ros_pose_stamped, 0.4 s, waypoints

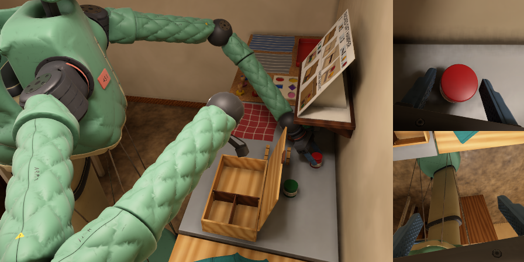R 419 -347 499, -41 11 -90, -22 -98 -1, 110. L 946 46 50, 54 -37 -75, -56 -83 0, 64. Base. Camera 451 -941 1129, -2 76 -65, 99 -6 -10
right_pose: {position: {x: 0.4188, y: -0.3473, z: 0.4990}, orientation: {x: -0.970, y: 0.107, z: 0.217, w: 0.031}}
right_gripper: {position: 0.1100}
left_pose: {position: {x: 0.9462, y: 0.0464, z: 0.0499}, orientation: {x: 0.894, y: -0.276, z: 0.336, w: 0.105}}
left_gripper: {position: 0.0640}
base: {forward: 0.0000, left: 0.0000, turn_left: 0.000}

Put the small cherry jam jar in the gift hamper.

right_pose: {position: {x: 0.4192, y: -0.3483, z: 0.4986}, orientation: {x: -0.970, y: 0.107, z: 0.217, w: 0.031}}
left_pose: {position: {x: 0.9464, y: 0.0458, z: 0.0498}, orientation: {x: 0.895, y: -0.277, z: 0.333, w: 0.107}}
left_gripper: {position: 0.0580}
base: {forward: 0.0002, left: -0.0004, turn_left: 0.000}
